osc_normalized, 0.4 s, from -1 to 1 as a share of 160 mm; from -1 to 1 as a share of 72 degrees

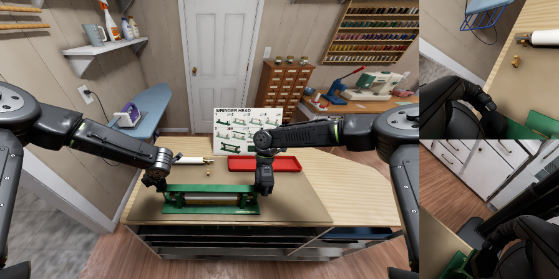R 449 -209 166, 15 -1 -99, -99 0 -15, 37, tips 13 14 104, 20 64 105, 5 64 105, -9 36 47, -18 35 43. L 451 202 166, -8 -13 -99, -48 -87 15, 38, tips 12 -14 104, 20 -64 106, 5 -64 106, -9 -36 47, -18 -35 43. Base. Camera 140 0 669, 76 1 -65, 1 -100 0

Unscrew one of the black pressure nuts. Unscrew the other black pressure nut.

[-0.001, 0.006, 0.004, 0.002, -0.001, -0.633, 0.00, 0.000, 0.000, 0.000, 0.000, 0.000, 0.000, 0.000, 0.000, 0.000, 0.001, -0.011, 0.030, -0.003, -0.009, 0.023, -0.004, -0.007, 0.003, -0.008, 0.003, -0.636, -0.02, 0.000, 0.000, 0.000, 0.000, -0.011, 0.000, 0.000, 0.000, 0.000, 0.001, 0.011, 0.032, 0.001, 0.011, 0.026, 0.000, 0.000, 0.000]
